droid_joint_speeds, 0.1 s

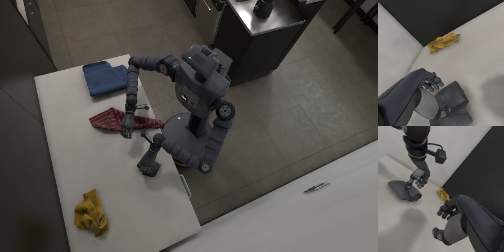R joints 11 58 -33 126 35 -28 20, 486 -157 874, 40 31 -86, 69 52 51, 30, tips 15 24 124, 21 69 125, 4 69 125, -13 70 122, -28 72 109. L joints 62 24 -82 106 19 -92 87, 549 46 844, 14 3 -99, -98 -17 -14, 48, tips 15 -17 124, 21 -79 125, 4 -80 126, -12 -80 122, -28 -82 109. Torso joints 658. Base. Camera 740 382 2252, -38 -20 -90, -67 74 11

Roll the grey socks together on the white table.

[-0.01, 0.00, 0.00, -0.01, 0.00, 0.01, 0.00, 0.69, 0.000, 0.000, 0.000, 0.000, 0.000, 0.000, 0.000, 0.000, 0.000, 0.000, 0.000, 0.000, 0.000, 0.000, 0.000, -0.09, -0.02, -0.10, -0.11, -0.12, 0.14, 0.07, 0.49, 0.001, 0.025, 0.002, 0.000, 0.000, 0.000, 0.000, 0.000, 0.000, 0.000, 0.011, 0.000, 0.000, 0.000, 0.000, 0.004, 0.000, 0.000, 0.00]
